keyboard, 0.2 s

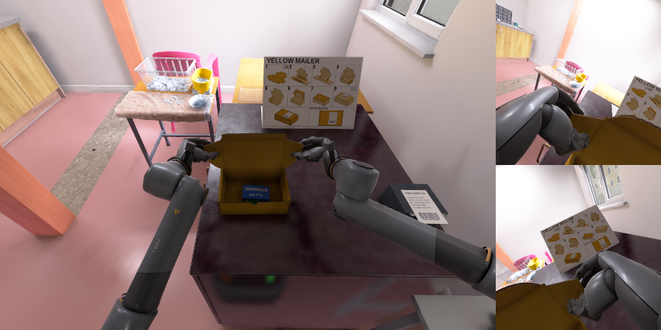R 161 457 506, -71 50 50, 58 0 82, 31, tips 16 23 123, 26 70 124, 6 70 124, -13 40 66. L -114 456 504, 67 50 55, 63 1 -78, 29, tips 17 -24 123, 26 -70 125, 6 -69 125, -13 -40 66. Base. Head 0 46. Camera 1477, 0 72 70, 100 0 0

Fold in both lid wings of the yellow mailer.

R> x8 index 0 -1 0 middle 0 -1 0 L> x9 index 0 2 0 middle 0 1 0
